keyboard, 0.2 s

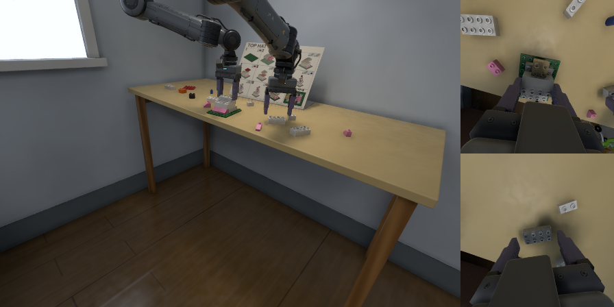R 191 240 828, 0 100 0, 100 0 -5, 78. L -2 219 949, 0 100 -1, 85 0 -53, 62. Base. Camera 1026, 2 46 89, 100 -5 0

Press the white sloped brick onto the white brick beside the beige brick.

R> a1 f15 s1 L> d1 r7 x10
